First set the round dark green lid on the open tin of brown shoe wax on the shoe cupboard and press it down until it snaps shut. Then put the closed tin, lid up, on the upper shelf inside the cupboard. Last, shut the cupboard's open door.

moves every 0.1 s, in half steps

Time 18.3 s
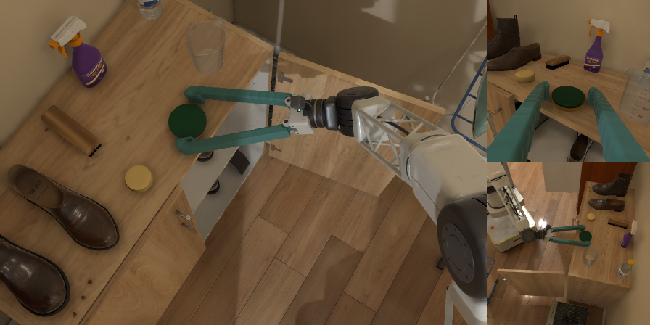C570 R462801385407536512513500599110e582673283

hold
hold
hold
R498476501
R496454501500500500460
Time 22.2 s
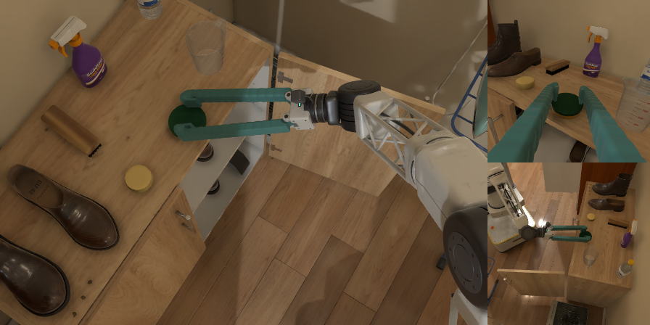C570 R462794385407536512513500599058e583671280

R500498500500500500540
R500500500500500500540
R500500500500500500536
hold
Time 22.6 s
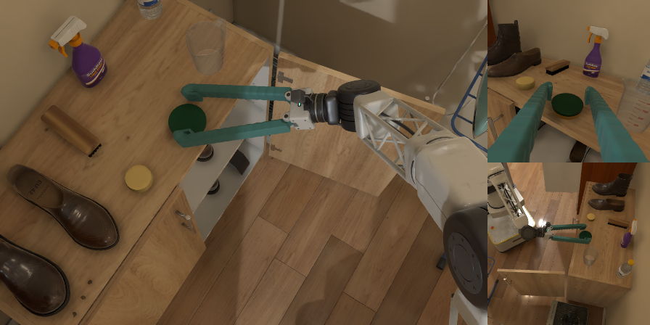C570 R462794385407536512513500599092e583670280

hold
hold
hold
R500504500
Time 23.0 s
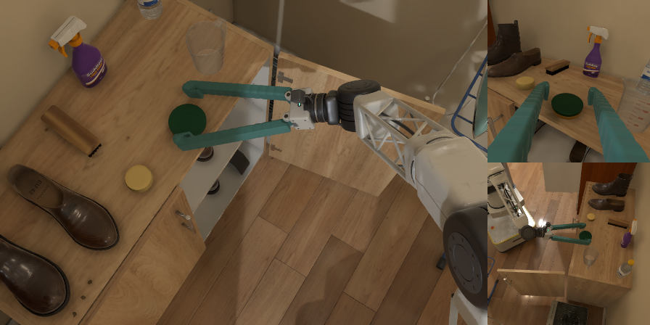C570 R462794385407536512513500599110e583670280

R502516499
R504530499
R504532499
R502526499
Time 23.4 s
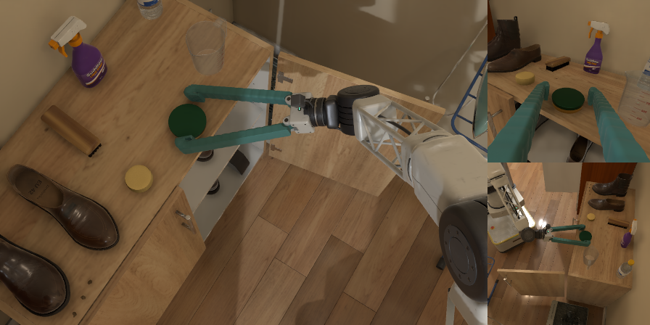C570 R462800385407536512513500599110e582672282

hold
R500504500
hold
hold
R500500500500500500474
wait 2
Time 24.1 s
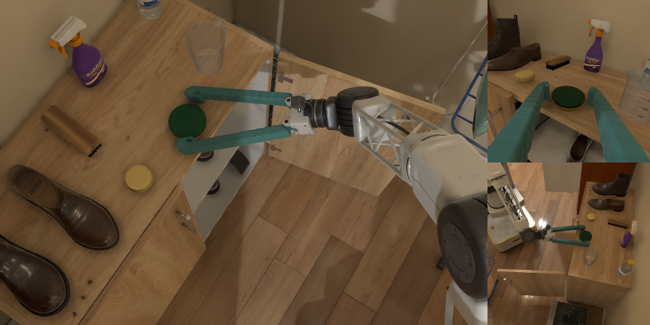C570 R462801385407536512513500599110e582673283

hold
hold
hold
hold
